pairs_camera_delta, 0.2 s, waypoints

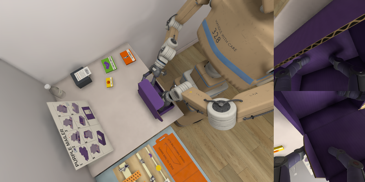R 45 -30 897, -53 77 35, 35 58 -74, 43, tips 0 -32 147, 0 27 147. L 133 78 975, -37 30 88, -3 94 -34, 40, tips 0 29 146, 0 -28 146. Base. Camera 971, -7 -33 -94

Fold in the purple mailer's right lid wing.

R: position x=+6 y=+14 z=-5 rotation rx=+3.4 ry=-7.3 rz=-5.3 grip=-3 thumb thumb_x=+0 thumb_y=+3 thumb_z=+0 index index_x=+0 index_y=+0 index_z=+0 | L: position x=+4 y=+3 z=+9 rotation rx=+0.2 ry=+0.8 rz=+0.0 grip=+12 thumb thumb_x=+0 thumb_y=+4 thumb_z=+1 index index_x=+0 index_y=-8 index_z=+2
